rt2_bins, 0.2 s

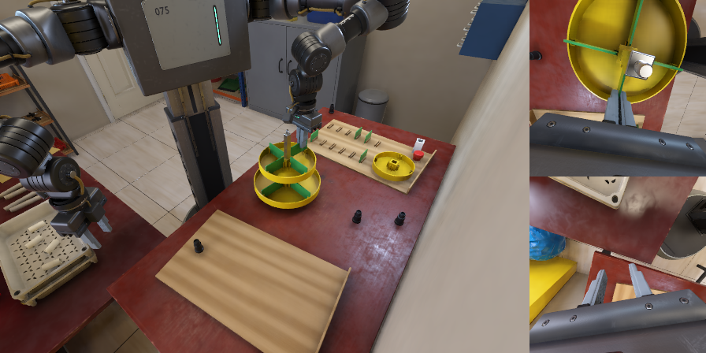R 384 -405 140, 0 0 -100, -81 59 0, 40. L 369 219 167, 0 -1 -100, -99 -16 0, 2. Base. Camera 938 -217 679, -65 34 -68, 50 87 -5

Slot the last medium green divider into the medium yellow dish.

0 128 128 128 128 128 128 163 128 128 124 128 128 128 255 128 128 128
